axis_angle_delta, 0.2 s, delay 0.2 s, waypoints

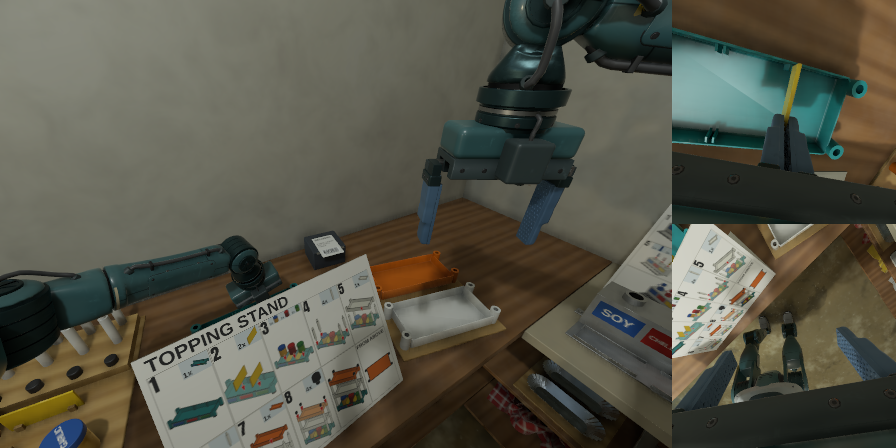R 382 -163 1264, 0 0 -100, 0 -100 0, 110. L 595 183 906, 26 -7 -96, 55 -81 21, 3. Base. Camera 119 0 1432, 86 1 -51, 1 -100 0

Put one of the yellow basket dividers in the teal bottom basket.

right position: 0.1 0.1 -0.1; rotation: -0.44 0.89 -0.11 0.1
left position: 0.3 -0.3 -0.5; rotation: 0.85 0.53 -0.03 8.5; gripper: 0.0
base: 0.0 0.0 0.0
